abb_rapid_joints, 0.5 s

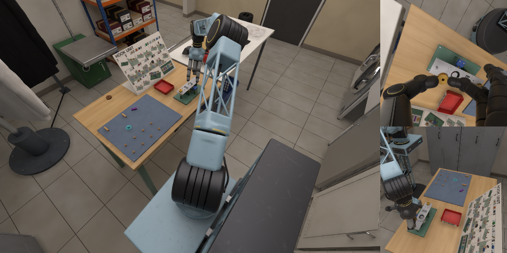R joints 68 62 31 59 -27 72 -155, 559 -683 135, -5 11 -99, -41 91 12, 17, tips 0 -23 158, 30 100 174, 0 18 161, -30 101 173. Torso joints 579. Base. Camera -16 144 863, 36 -47 -81, -80 -60 0
MoveAbsJ [68.4,61.9,30.9,59.1,-26.5,71.9,-154.8], vmax, fine, tool0;
g_MoveTo 17.2;
Set_thumb [0.0,-22.5,158.1];
Set_index [30.3,99.7,173.7];
Set_middle [0.0,18.0,160.6];
Set_ring [-30.3,100.6,173.4];
Set_torso [578.8];
Set_base [0.0,0.0,0.0];

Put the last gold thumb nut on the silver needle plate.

MoveAbsJ [67.9,63.8,30.8,56.6,-27.9,71.8,-158.7], vmax, fine, tool0;
g_MoveTo 2.4;
Set_thumb [0.0,-18.7,156.8];
Set_index [30.3,99.8,173.6];
Set_middle [0.0,12.2,158.2];
Set_ring [-30.3,100.4,173.5];
Set_base [-0.1,0.0,0.0];
